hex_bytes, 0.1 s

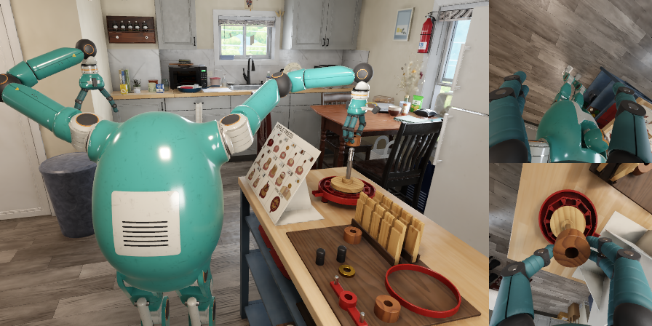R 417 339 1149, 0 100 -1, -73 -1 -68, 42, tips 0 -29 145, 12 30 146, -12 30 146. L -591 268 1255, 0 100 0, 76 0 65, 126, tips 0 75 145, 12 -74 147, -12 -74 147. Base. Camera 605, 0 36 93, 100 -1 0

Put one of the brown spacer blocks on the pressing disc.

7F17EE80D800800800C87800800800800800800800800800800800800800800800000800800800800800800800800800800800800
